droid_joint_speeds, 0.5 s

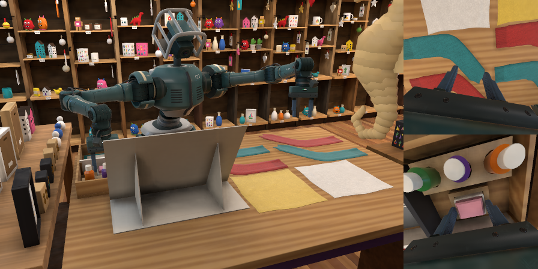R joints 92 89 -91 99 -90 91 25, 375 -503 49, 0 0 -100, -24 -97 0, 64. L joints 101 38 -83 61 -87 97 -11, 602 290 181, 14 -10 -99, -57 -82 0, 56. Torso joints 237. Base. Camera 1496 -788 560, -80 51 -33, 54 84 -1

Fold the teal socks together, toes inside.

[0.12, -0.03, 0.18, -0.03, 0.05, 0.29, 0.00, 0.42, 0.00, 0.00, 0.00, 0.00, 0.00, 0.00, 0.00, 0.49, 0.000, 0.000, 0.000, 0.000]
